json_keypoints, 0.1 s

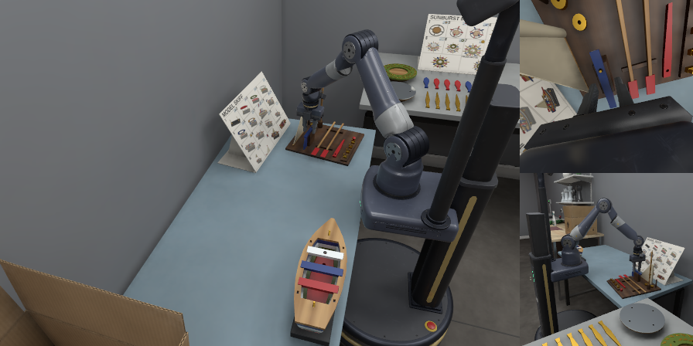R 431 -341 831, 0 0 -100, -98 21 0, 33. Base. Camera 234 1110 1788, 23 -74 -64, -97 -26 -4
{"arm": {"points": [430.9, -340.6, 950.6, 456.5, -346.4, 830.6, 404.8, -335.1, 830.7]}, "base": [0.0, 0.0, 0.000]}

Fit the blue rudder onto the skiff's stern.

{"arm": {"points": [430.6, -340.3, 951.0, 440.1, -342.7, 831.0, 420.6, -338.4, 831.0]}}
